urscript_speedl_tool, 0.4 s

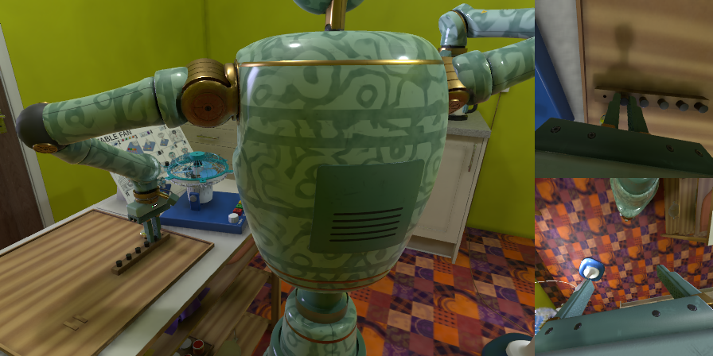R 484 172 943, 0 100 0, -91 -1 41, 110. L -330 536 844, 2 100 0, -53 1 -85, 14. Base. Camera 573, 0 38 92, 100 0 0

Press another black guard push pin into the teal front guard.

speedl(in_tool([0.000, 0.000, 0.000, 0.00, 0.00, 0.00]), a=5) # right
rq_move(0) # right
speedl(in_tool([0.000, -0.001, -0.064, 0.00, 0.00, 0.00]), a=5) # left
rq_move(255) # left
set_base([0.000, 0.000, 0.000])
